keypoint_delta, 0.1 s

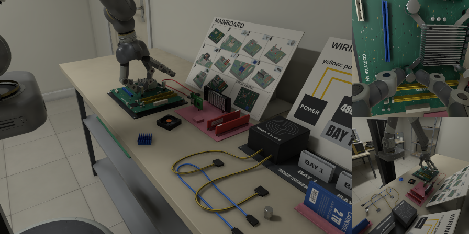R -138 374 947, 15 98 9, 85 -18 50, 14, tips 0 -20 176, 30 122 159, 0 17 178, -30 123 158. Camera 434, -1 47 88, 100 2 0

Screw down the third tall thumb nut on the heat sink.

R502500498509498510484503498t500505498i500498502m500492497r500496504
